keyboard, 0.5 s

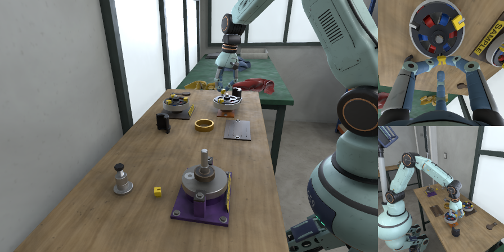R 137 296 969, -13 99 3, -94 -13 31, 24, tips 0 -15 146, 16 10 148, -23 13 147. Base. Camera 388, -1 44 90, 100 3 0

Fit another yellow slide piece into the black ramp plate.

> d1 f8 w1 x15
